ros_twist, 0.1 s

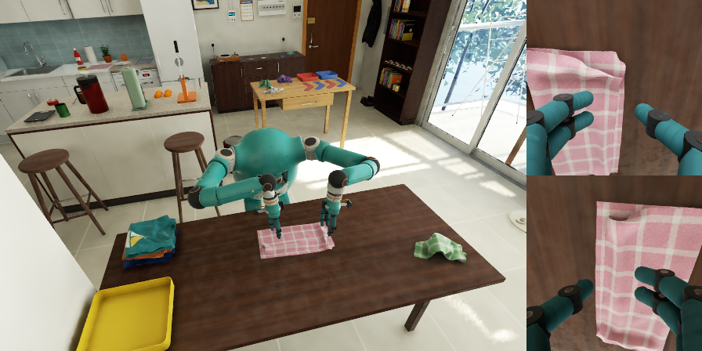R 518 -64 107, 17 9 -98, -98 -4 -18, 42, tips 0 -30 146, 12 29 147, -12 29 147. L 553 148 110, 11 -13 -99, 99 -9 12, 42, tips 0 30 146, 12 -29 146, -12 -29 146. Base. Camera 1296 -240 959, -81 14 -58, 20 98 -5

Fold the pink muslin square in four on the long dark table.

right_twist: {linear: {x: -0.032, y: 0.096, z: -0.017}, angular: {x: 0.02, y: 0.10, z: -0.64}}
right_gripper: {position: 0.042}
right_thumb: {thumb_x: 0.000, thumb_y: 0.000, thumb_z: 0.000}
right_index: {index_x: 0.000, index_y: 0.000, index_z: 0.000}
right_middle: {middle_x: 0.000, middle_y: 0.000, middle_z: 0.000}
left_twist: {linear: {x: 0.003, y: 0.006, z: -0.008}, angular: {x: 0.07, y: -0.01, z: -0.61}}
left_gripper: {position: 0.042}
left_thumb: {thumb_x: 0.000, thumb_y: 0.000, thumb_z: 0.000}
left_index: {index_x: 0.000, index_y: 0.000, index_z: 0.000}
left_middle: {middle_x: 0.000, middle_y: 0.000, middle_z: 0.000}
cmd_vel: {linear: {x: 0.000, y: 0.000}, angular: {z: 0.00}}
